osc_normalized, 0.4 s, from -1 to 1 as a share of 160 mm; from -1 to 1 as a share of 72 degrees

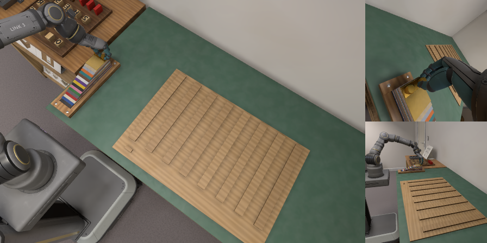R 530 85 946, 0 1 -100, 42 -91 -1, 9, tips 13 28 105, 18 49 105, 4 50 105. Base. Camera 246 -458 1702, 30 17 -94, 58 -82 4

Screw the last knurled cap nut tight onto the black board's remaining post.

[0.000, -0.007, -0.005, 0.004, 0.002, -0.542, 1.00, 0.000, 0.000, 0.000, 0.000, 0.000, 0.000, 0.000, 0.000, 0.000, 0.000, 0.000, 0.000]
